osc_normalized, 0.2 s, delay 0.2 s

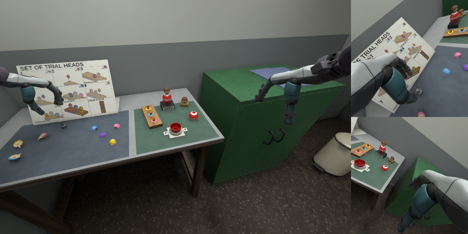R 593 -440 199, 0 0 -100, 100 0 0, 119, tips 21 -14 152, 30 130 154, 6 130 155. L 876 442 138, 0 0 -100, -91 42 0, 59, tips 22 -18 153, 34 -97 154, 9 -97 155. Base. Camera 259 -16 473, 78 -15 -61, -19 -98 0

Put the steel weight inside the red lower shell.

[0.000, 0.000, 0.000, 0.000, 0.000, 0.000, -1.00, 0.000, 0.000, 0.000, 0.000, 0.000, 0.000, 0.000, 0.000, 0.000, 0.003, 0.008, -0.091, 0.000, 0.000, 0.000, 0.00, 0.000, 0.000, 0.000, 0.000, 0.000, 0.000, 0.000, 0.000, 0.000, 0.000, 0.000, 0.000]
